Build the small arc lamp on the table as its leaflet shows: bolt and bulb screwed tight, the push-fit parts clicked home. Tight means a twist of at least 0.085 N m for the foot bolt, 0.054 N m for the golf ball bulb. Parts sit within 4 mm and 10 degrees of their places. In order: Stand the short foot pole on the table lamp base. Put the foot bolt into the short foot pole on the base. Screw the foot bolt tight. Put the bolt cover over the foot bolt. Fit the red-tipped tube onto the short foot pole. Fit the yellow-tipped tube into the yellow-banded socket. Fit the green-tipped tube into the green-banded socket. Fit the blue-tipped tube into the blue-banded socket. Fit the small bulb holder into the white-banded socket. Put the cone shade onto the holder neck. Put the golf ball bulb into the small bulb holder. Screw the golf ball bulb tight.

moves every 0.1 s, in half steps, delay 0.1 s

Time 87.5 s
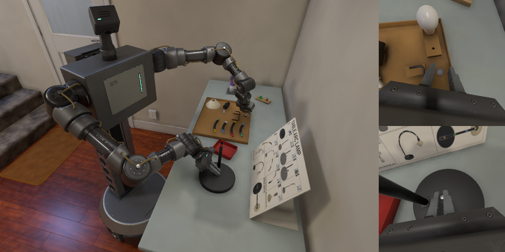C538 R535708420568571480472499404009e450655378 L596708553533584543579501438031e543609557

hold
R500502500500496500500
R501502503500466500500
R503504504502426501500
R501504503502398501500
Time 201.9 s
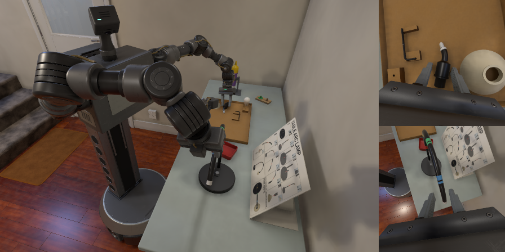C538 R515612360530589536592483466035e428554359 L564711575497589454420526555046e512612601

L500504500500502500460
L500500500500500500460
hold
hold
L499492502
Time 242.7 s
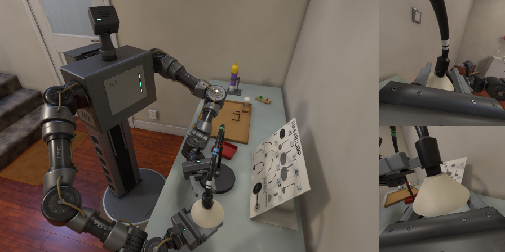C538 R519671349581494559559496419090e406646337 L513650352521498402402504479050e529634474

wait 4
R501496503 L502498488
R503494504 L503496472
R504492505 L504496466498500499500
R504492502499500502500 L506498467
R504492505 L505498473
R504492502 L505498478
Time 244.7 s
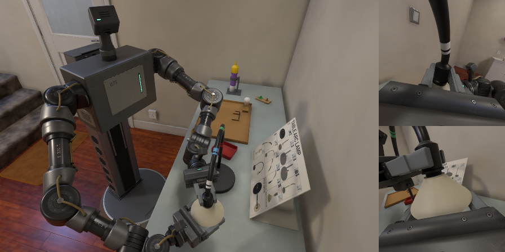C538 R521669350581495559559496419090e406644336 L514650343521497402402504479032e524635468

R499486502 L500508500
R499486502 L500510500504500500500
R500484500 L502516501506500501500
R502480501 L502520501506500501500
R502478501 L502524501506500501500
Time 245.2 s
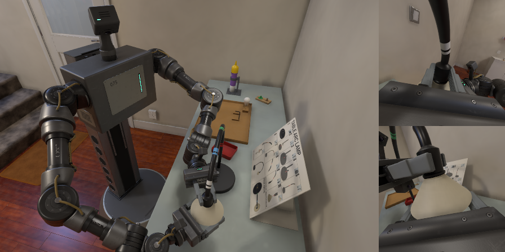C538 R520667351581495559559497419090e406643335 L514650343521498402402503479032e525635468

R502474501 L501526498508500502500
hold
L502526501
hold
R503474499
hold
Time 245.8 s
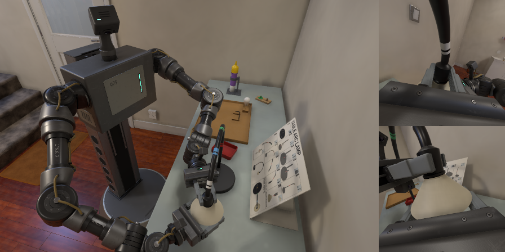C538 R520667351581496559559498419090e405642335 L514650343521499402402502479032e525635468

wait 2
R503480499 L500522500505500498500
R503486499 L500516500504500497500
R503490499 L500510500501500498500e498496495
R503496499 L500506500499500497500e497498496
R501506498 L500504500
R500516500 L498504499500500500500
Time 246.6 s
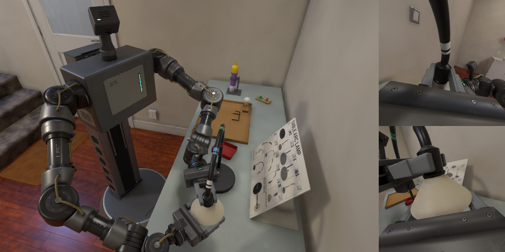C538 R521667350581495559559496419090e406643335 L515649343521498402402504479032e525634468

R500516500
R499512502 L500498500
hold
hold
hold
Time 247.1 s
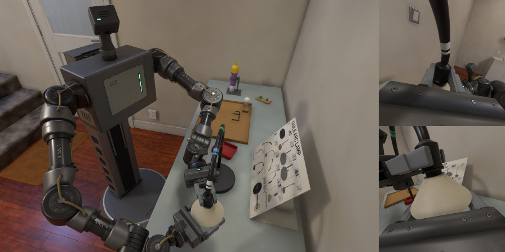C538 R521669350581494559559496419090e407644336 L515650343521498402402504479032e524634468

hold
hold
R500490500 L500502500
R497482501 L500504500
R499480502 L500506500502500501500
R499486502 L500510500504500502500
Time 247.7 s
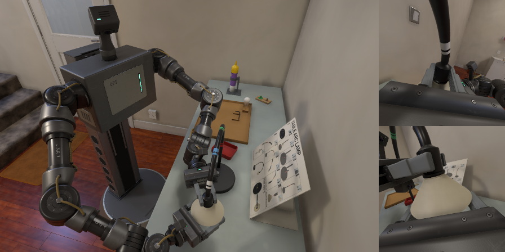C538 R520668350581495559559496419090e406643336 L514650343521497402402503479032e524635468

R502482501 L500516500506500501500
R502480501 L500522500
R502476501 L500524500506500501500
R502476501 L500528500508500502500
R502476501
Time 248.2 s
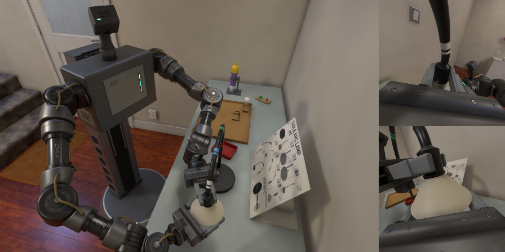C538 R520667351581496559559497419090e406642335 L514650343521498402402503479032e525634468

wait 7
R502474501 L500530500
L500530500509498500500
hold
hold
hold
hold
L502530501507500499500
R503478499 L500524500505500498500
R503484499 L500518500503500499500
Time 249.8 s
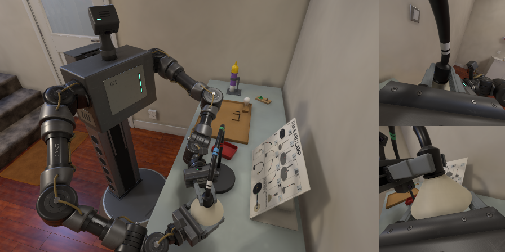C538 R520667351581496559559498419090e405642335 L514650343521499402402503479032e525634468

R503490499 L500512500501500498500
R502498501 L500508500501500498500
R500508500 L500506500501500498500
R500516500 L498504499500500500500
R500518500
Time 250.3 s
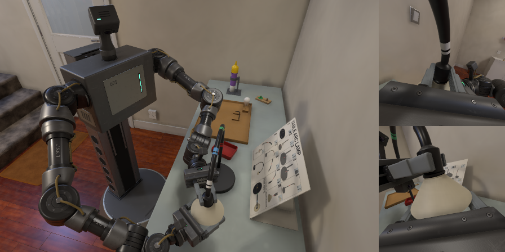C538 R521667350581495559559496419090e406643336 L515650343521498402402504479032e524635468

hold
hold
hold
hold
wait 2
R500490500 L500500500
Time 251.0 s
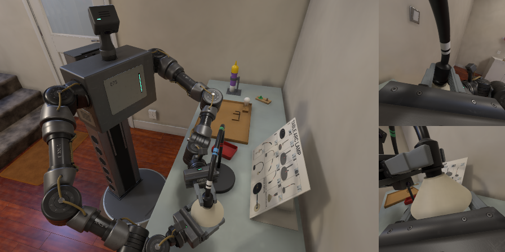C538 R521669350581495559559496419090e407644336 L514650343521498402402503479032e524635468

R499482502 L500504500
R499480502 L500506500503500499500
R499486502 L500510500504500500500e501496498
R500482500 L502516501506500501500e503494499
R500480500 L500522500
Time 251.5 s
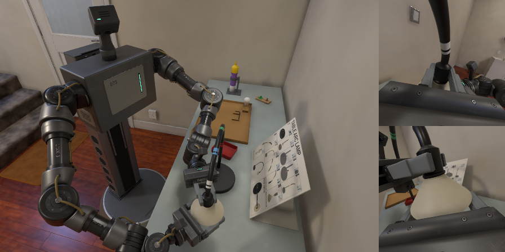C538 R521667351581495559559497419090e406643336 L514650343521498402402503479032e524635468

R500478500 L500524500506500501500
R502474501 L502526501508500502500
R502474501
L503528499
hold
hold
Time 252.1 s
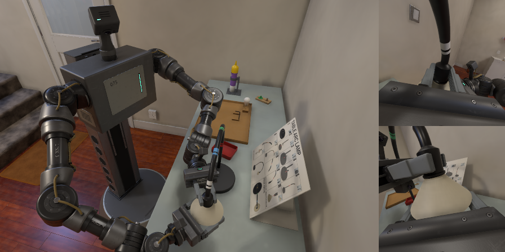C538 R520667351581496559559498419090e405642335 L514650343521499402402502479032e525634468

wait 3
L502528501
R502470501 L502530501
L502532501509498500500
R502468501
hold
R504468500 L503532499
hold
hold
R502476501 L502524501505500498500
R503482499 L502518501504500497500
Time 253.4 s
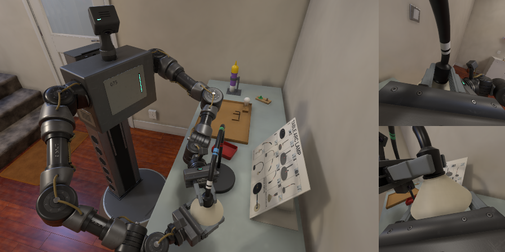C538 R520667351581497559559498419090e405642335 L514650343521499402402502479032e525634468

R503490499 L502512501501500498500
R503496499 L500504500499500497500
R502506501 L500502500
R500516500 L500500500498500499500
R500518500
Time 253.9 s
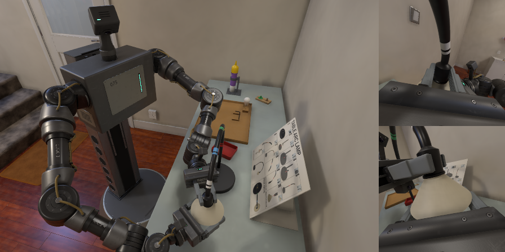C538 R521667350581495559559496419090e406643336 L515650343521498402402504479032e524635468

hold
hold
hold
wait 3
L500500500500500500518
hold
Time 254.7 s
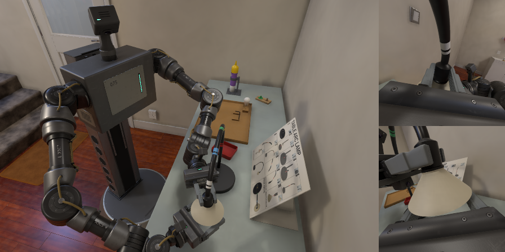C538 R521669350581495559559496419090e407644336 L514650343521497402402503479032e524635468

hold
hold
hold
hold
R487504491 L494500524
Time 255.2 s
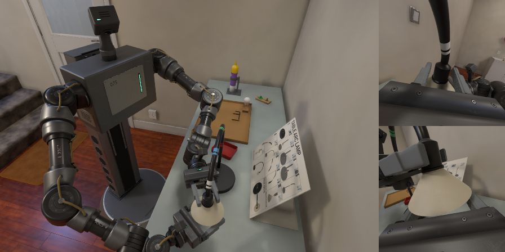C538 R521669350581495559559496419090e407644336 L515650343521497402402503479050e524635468

R464512474 L485502567e535494546
R441516457 L481512608504498500500e550498572
R426510447 L481522630509498500500e552504586
R426506447 L484534637512496499500e546512592
R436504455 L490542639515494501500e538516590
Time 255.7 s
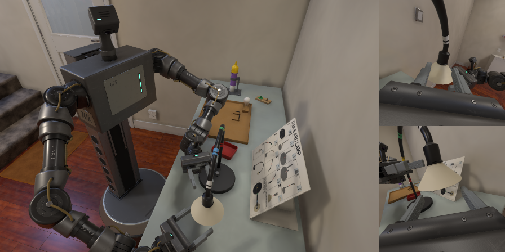C538 R511672343581495559559496419090e399645334 L511652361522500402402504478050e532635480

R459504471 L491548640517494502500e530524593
R481500485 L492548638517494502500e523528594
L497548639517496502500
L501550639519496503500
L509550641520496504500e511522619
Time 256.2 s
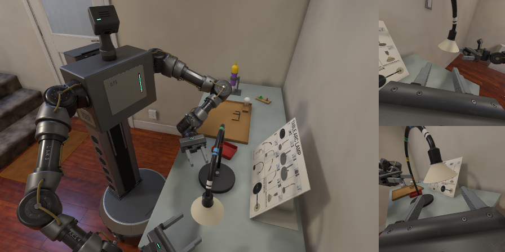C538 R501672336581495559559496419090e393644333 L509663395526514404403506475050e540641503

L515548639520498506500e512500626
L524546639519500508506e514472636
L531544639518502509500e505456657
L538544638519504512500e491442674
L542542635518506514500e478428674
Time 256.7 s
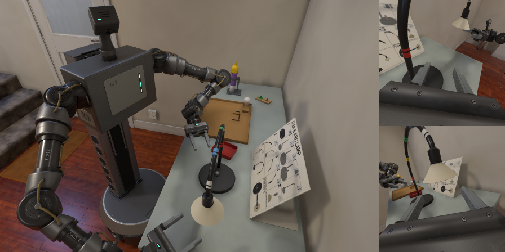C538 R501672336581495559559496419090e393644333 L515676433525533409403504475056e543639536

L546542635519506515500e462422670
L549542634521508516500e448420658
R500500500 L551540634521508516500e434430646
L555536636520508517500
L557534636520508517500
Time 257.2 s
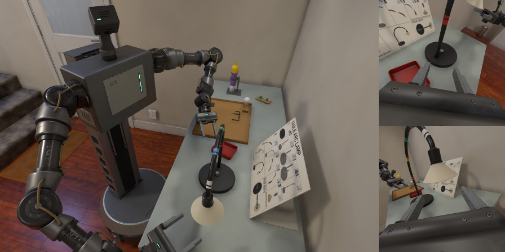C538 R501672336581495559559496419090e393644333 L527686465515549414402496481056e533622576

L556530634520508517500
L557530636521508516500
L556526634521508516500
L558524635521508516500
L558520637522506514500
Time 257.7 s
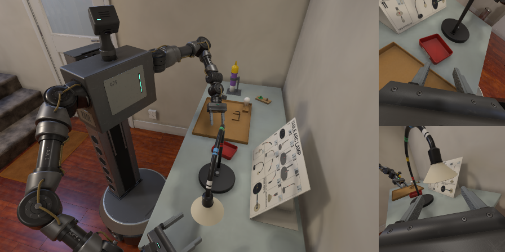C538 R501672337581495559559496419090e393644333 L539692495503563422402486485056e516613597

L558518637522504514500
L558514637525502513500
L561510637526498511500
L562504635525494509500
L566500637526490507500
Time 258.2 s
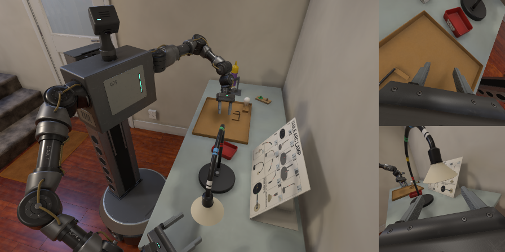C538 R502672337581495559559496419090e393644333 L555696532493577437404478483056e510611602

L568494636528486506500
L575484628530478503500
L584474619532470499500
L596462610531462496500
L608450600533454493500
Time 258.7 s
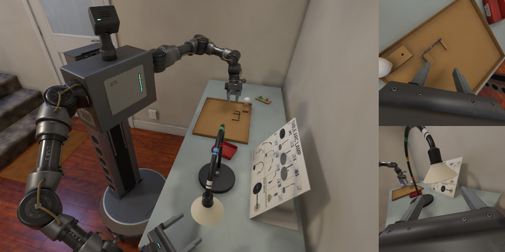C538 R502672337581495559559496419090e393644333 L571694561499589454408480465056e513610600

L610460583532452492500e547490459
L609486567530452491500e554492445
L592518544524462493500e555498443
L559548518
L528548499
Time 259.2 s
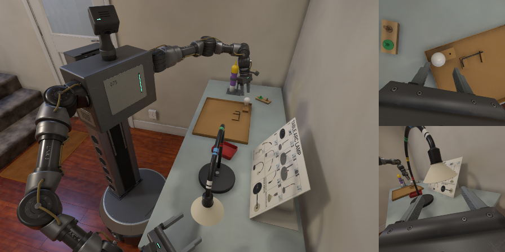C538 R501672336581495559559496419090e393644333 L598689580517597480429498430056e525609588

L509530496
hold
hold
hold
hold
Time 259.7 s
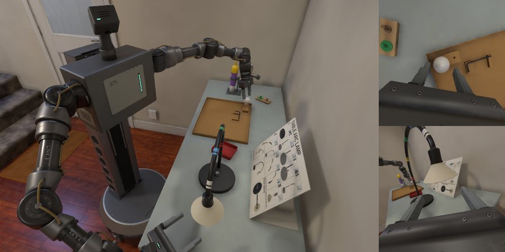C538 R501672337581495559559496419090e393644333 L599695580518597482430500429056e528611585

hold
hold
L503512499501498498500
L504524497
L505534496
L506534497
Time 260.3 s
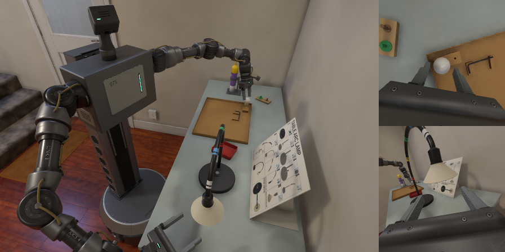C538 R501672337581495559559496419090e393644333 L600696580519597482430500429056e528612585

L506528497
L505522496500500500497
L502512496500500500496
hold
hold
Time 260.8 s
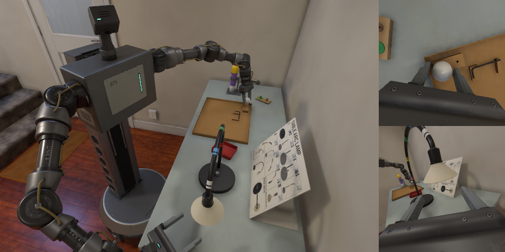C538 R502672337581495559559496419090e393644333 L601703579519597482430500428055e530615582

L498500499500500500497
hold
L499500502500500500497
hold
L500500500500500500497
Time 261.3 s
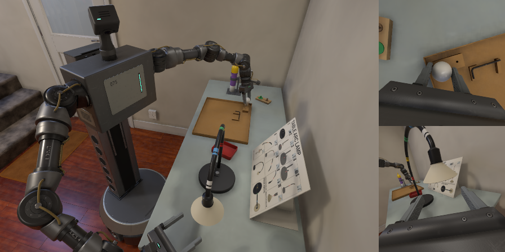C538 R502672337581495559559496419090e393644333 L601703579519597482430500428046e530615582

hold
L500500500500500500497
hold
L498498499
L498492499500500500496
L500484500500500500509
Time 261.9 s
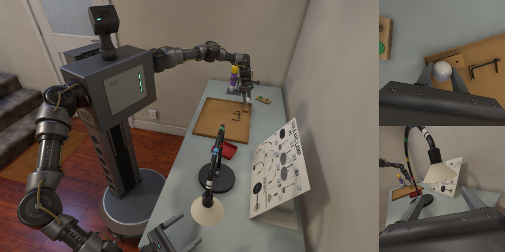C538 R502672337581495559559496419090e393644333 L601703579519597482430500428043e530615582

L500476500
L500466500
L496438495
L487412486500502500500
L463418458501506498500
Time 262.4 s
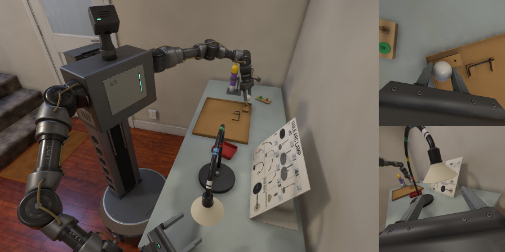C538 R502672337581495559559496419090e393644333 L601696578519597482430500428043e528611584

L440444430501510498500
L422468409503514499500
L414480398503514499500
L412486392501516498500
R500500500502500501497 L411488387500516500500
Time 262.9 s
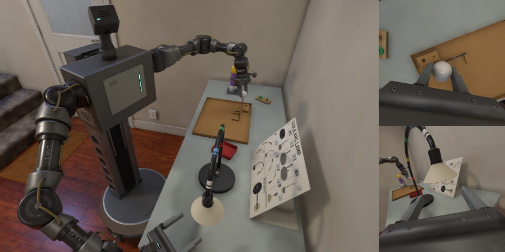C538 R501672337581495559559496419090e393644333 L589683564519597483425503434043e518608596

R485496508518500505496 L411488385500516500500
R467492514536502512500 L415488383501516498500
R455490521553502519500 L420488383502518496500
R451486528561502521497e459516501 L421486379500518496500e539490464
R457488534567500522500e435530511 L422488377499518497500
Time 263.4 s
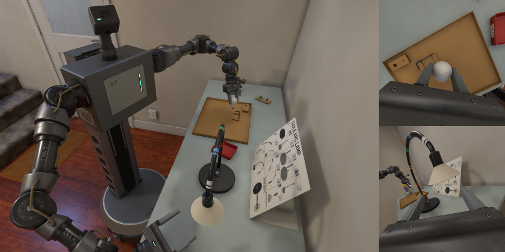C538 R497671339582488556558518420086e385647333 L566679534520596482417507445043e518607596

R464486538567500522497 L428486376499516497500
R470488540568500520500 L428488376502518496500e572476416
R474486541568500518497 L429484374500518496500e575458393
R478490541568500518500 L433486374498518495500e570434381
R484488543568498518497 L434484372498518495500e565422360
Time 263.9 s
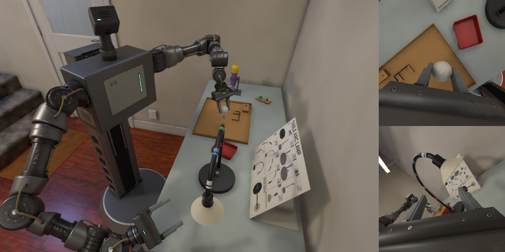C538 R488668348585474545549568446077e371655337 L548675504521595480410511458043e533602577

R487490545569496516500 L438484374499518493500e556422344
R490490544569496516497 L438484374498518495500e541436334
R493492544569496516500 L440484373497518494500e526452335
R494490546569496516497 L443484372497518494500e512462337
R497490548569496514500 L444484371497518494500e500468342
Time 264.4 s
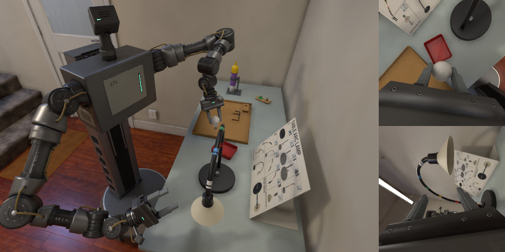C538 R485666358589465530539591490071e363663344 L533672476523594476406516471043e545585538

R499492549569496514497 L446482367495520493500e487476350
R502494548569496511500 L449482369494520494500e476482365
R504496552569496511497 L451482366494520494500
R508494554569496511500 L456482366494520494500
R509494555569496511497 L458482365491520495500
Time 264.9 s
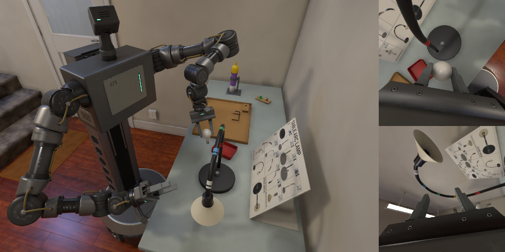C538 R485664371593463509527582551062e361672352 L519667440524592468403521487043e541579502

R515496558570496510500 L464482363491520495500e465504411
R520496560568496509497 L471482362491520495500e463504420
R531494562568496509500 L476482363490522497500e464512427
R542490558564496507500 L480482367490522497500e470522437
R554486540547498505500 L487484389492518498500e473524445
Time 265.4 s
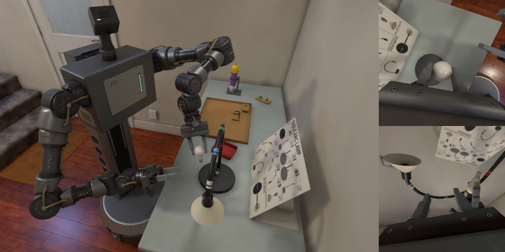C538 R490662385595471493519541589056e366685365 L509663406520589458403524503043e532580479

R559486518525498504500 L491486414492512498500
R542490502 L498492449494508499500
R519496499
hold
L501498503
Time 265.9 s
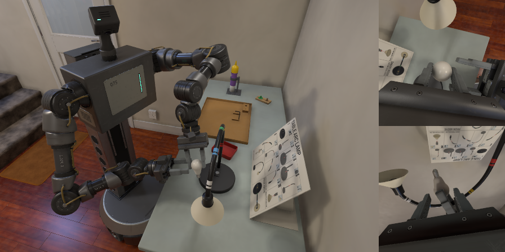C538 R500660390596476488517520596056e378690372 L507661387517586452404525511043e527584470

hold
hold
hold
hold
hold
